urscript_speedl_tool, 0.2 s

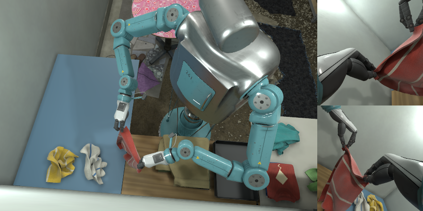R -164 936 287, -14 85 -51, -23 -53 -82, 0, tips 16 39 125, 22 50 126, 3 46 125. L -59 941 120, -48 86 -17, 81 51 28, 0, tips 15 -37 125, 23 -51 126, 7 -48 125. Base. Camera 1213, 2 92 40, 100 -2 0

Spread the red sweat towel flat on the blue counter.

speedl(in_tool([-0.029, 0.063, -0.107, 0.07, -0.09, 0.13]), a=5) # right
rq_move(255) # right
set_thumb([0.000, 0.000, 0.000]) # right
set_index([0.000, 0.000, 0.000]) # right
set_middle([0.000, 0.000, 0.000]) # right
speedl(in_tool([0.016, -0.063, -0.115, -0.05, -0.07, -0.14]), a=5) # left
rq_move(255) # left
set_thumb([0.000, 0.000, 0.000]) # left
set_index([0.000, 0.000, 0.000]) # left
set_middle([0.000, 0.000, 0.000]) # left
set_base([0.000, 0.000, 0.00])
